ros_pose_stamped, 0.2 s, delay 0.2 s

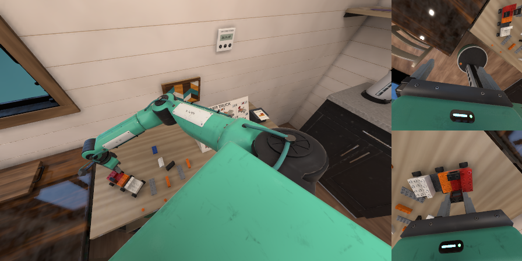R 639 25 118, 1 -1 -100, 92 38 1, 31. L 391 375 500, 0 0 -100, 0 -100 0, 110. Base. Head -46 49. Camera 110 -53 798, 46 -48 -75, -72 -70 0
right_pose: {position: {x: 0.6391, y: 0.0254, z: 0.1181}, orientation: {x: 0.555, y: 0.832, z: -0.002, w: 0.008}}
right_gripper: {position: 0.0309}
left_pose: {position: {x: 0.3907, y: 0.3748, z: 0.5000}, orientation: {x: 1.000, y: 0.001, z: -0.001, w: 0.001}}
left_gripper: {position: 0.1100}
base: {forward: 0.0000, left: 0.0000, turn_left: 0.000}
head: {pan: -0.800, tilt: 0.848}

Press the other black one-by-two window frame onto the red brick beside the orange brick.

right_pose: {position: {x: 0.6397, y: 0.0259, z: 0.0983}, orientation: {x: 0.555, y: 0.832, z: -0.002, w: 0.008}}
right_gripper: {position: 0.0179}
left_pose: {position: {x: 0.3909, y: 0.3745, z: 0.5000}, orientation: {x: 1.000, y: 0.001, z: 0.000, w: 0.000}}
